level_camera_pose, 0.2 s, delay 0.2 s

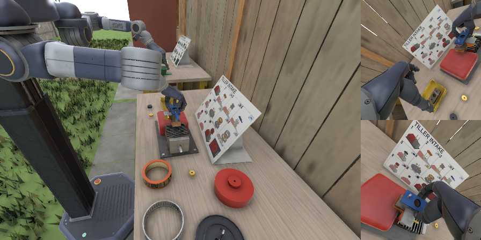R -21 407 701, 1 100 0, 98 -1 20, 35, tips 14 21 125, 24 72 125, 6 72 125, -10 43 56, -22 42 51. L -126 283 992, 0 100 0, -98 0 22, 71, tips 15 12 123, 15 -105 124, 6 -43 75, -10 -40 66, -21 -40 59. Base. Camera 606, 1 56 83, 100 -1 0
R495602425501600500598499520035t500500500i500500500m500500500r500500500l500500500 L469571498500600500402500522071t500500500i500500500m500500500r500500500l500500500 B500500500

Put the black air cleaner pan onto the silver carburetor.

R495602425501600500598499520047t500493500i500507500m500507500r500500501 L469571498500600500402500522072m500500501
